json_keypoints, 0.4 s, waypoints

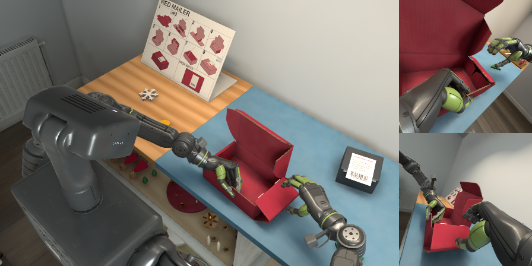R 496 -212 982, 10 69 -72, 47 60 64, 51, tips 15 13 124, 21 80 125, 4 80 125, -12 80 122, -27 83 109. L 451 -63 909, -34 -78 -52, -93 34 10, 0, tips 18 -34 124, 21 -47 124, 4 -46 124, -12 -45 120, -27 -49 109. Base. Camera -141 -454 1893, 51 47 -72, 68 -74 0
{"right": {"points": [484.1, -294.9, 1067.7, 479.1, -233.6, 958.7, 512.7, -190.6, 1004.7], "thumb": [15.2, 13.3, 124.5], "index": [21.3, 79.8, 125.1], "middle": [3.9, 79.6, 125.3], "ring": [-12.3, 80.3, 121.8], "little": [-27.3, 82.6, 108.9]}, "left": {"points": [491.7, 31.0, 971.7, 441.5, -59.6, 910.3, 460.2, -66.4, 908.3], "thumb": [18.4, -33.7, 123.5], "index": [21.5, -46.7, 124.1], "middle": [4.0, -46.1, 123.7], "ring": [-12.4, -44.8, 120.3], "little": [-27.5, -49.2, 109.2]}, "base": [0.0, 0.0, 0.000]}

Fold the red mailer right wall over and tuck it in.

{"right": {"points": [455.1, -281.9, 1039.4, 463.3, -226.5, 927.4, 477.7, -176.3, 976.0], "thumb": [15.3, 13.4, 124.5], "index": [21.3, 80.4, 125.2], "middle": [3.9, 79.5, 125.3], "ring": [-12.2, 80.3, 121.5], "little": [-27.1, 82.5, 108.7]}, "left": {"points": [489.0, 30.8, 962.5, 438.0, -60.3, 902.5, 456.8, -67.2, 900.5], "thumb": [18.9, -61.7, 111.5], "index": [19.1, -32.9, 117.7], "middle": [5.1, -40.3, 121.1], "ring": [-12.2, -43.7, 119.8]}, "base": [0.0, 0.1, 0.000]}
